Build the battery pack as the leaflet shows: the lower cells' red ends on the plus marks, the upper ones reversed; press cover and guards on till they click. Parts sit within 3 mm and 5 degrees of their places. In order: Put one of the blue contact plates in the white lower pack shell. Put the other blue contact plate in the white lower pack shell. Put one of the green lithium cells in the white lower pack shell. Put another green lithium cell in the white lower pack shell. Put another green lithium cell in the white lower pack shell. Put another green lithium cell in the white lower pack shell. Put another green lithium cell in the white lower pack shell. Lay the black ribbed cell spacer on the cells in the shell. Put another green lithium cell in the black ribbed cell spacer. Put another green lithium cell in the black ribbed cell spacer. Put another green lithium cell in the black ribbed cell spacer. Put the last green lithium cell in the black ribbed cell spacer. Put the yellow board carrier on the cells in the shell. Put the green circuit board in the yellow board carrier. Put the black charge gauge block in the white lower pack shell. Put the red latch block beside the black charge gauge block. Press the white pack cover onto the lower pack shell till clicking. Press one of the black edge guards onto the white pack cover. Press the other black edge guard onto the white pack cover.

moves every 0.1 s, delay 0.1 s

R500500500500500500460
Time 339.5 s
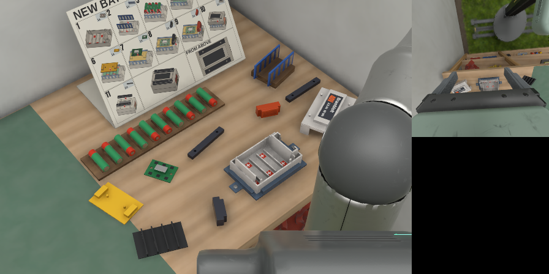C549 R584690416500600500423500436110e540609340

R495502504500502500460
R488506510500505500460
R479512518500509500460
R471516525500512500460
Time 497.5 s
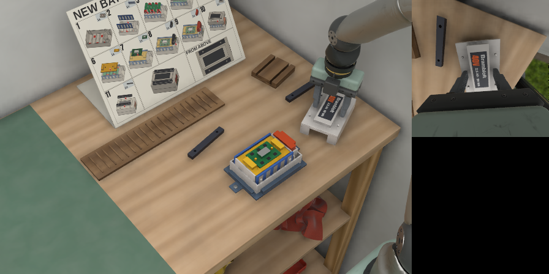C549 R574757497500600500588500453058e599635438

hold
R500500500500500500478
hold
hold
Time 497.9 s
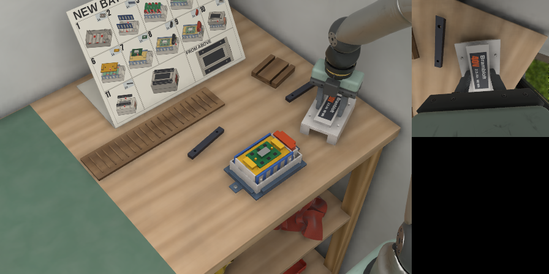C549 R574757497500600500588500453043e599635438

hold
R500500500500500500492
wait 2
R499489500
R499477500500502500500
R498464497500509500500
R495458495500518500500
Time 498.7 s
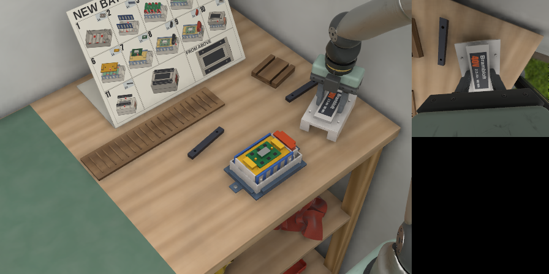C549 R574750497500600500587500450043e598630433

R491465492499528499500
R488477490499535499500
R487488490499538499500
R488495489499538499500
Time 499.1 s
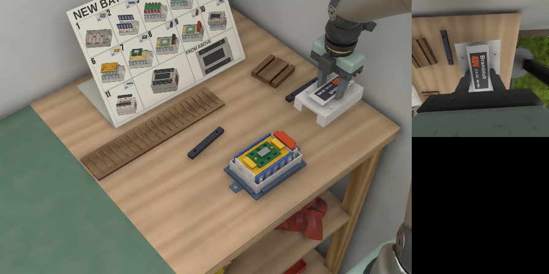C549 R570737493501600499556499417043e592624425

R488499490500538499500
R488499490500538498500
R489500489500538498500
R489501489500538499500
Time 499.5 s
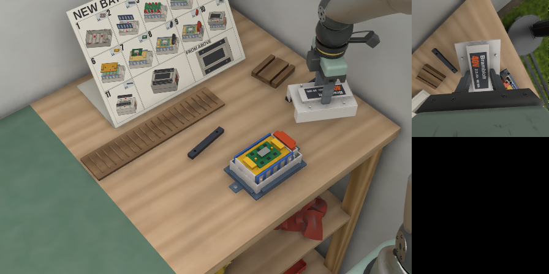C549 R565736489502600498501498400043e585622422

R488499490500538499500
R488499490500538498500
R488500489500538498500
R488500489500539498500
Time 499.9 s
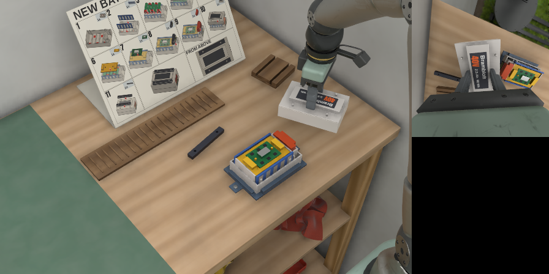C549 R560736484503600497445499416043e578620418

R488500490500539498500
R488500490500538498500
R488499489501538498500
R488499489501538498500
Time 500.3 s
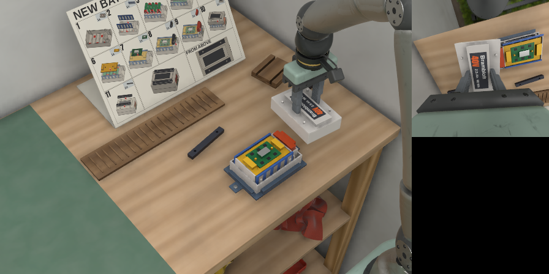C549 R554736479504600495408502461043e572620415

R488500490501538498500
R488500490501538497500
R488500489501538497500
R488501489501538497500
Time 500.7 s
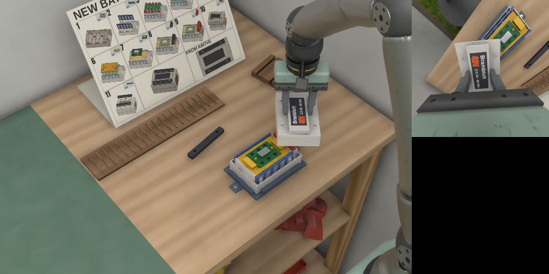C549 R549736475505600495402506519043e567619411

R488502490501538498500
R489503490501535498500
R492504492501527498500
R494506495501519498500
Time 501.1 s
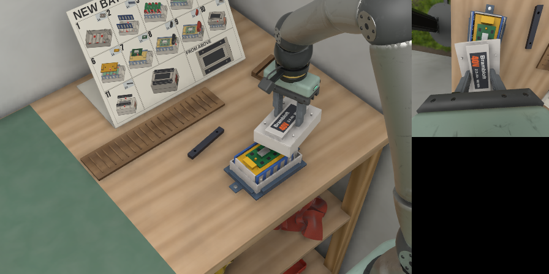C549 R544737470505600494426508567043e562619409

R497504498500510499500
R499501499500503500500
hold
hold
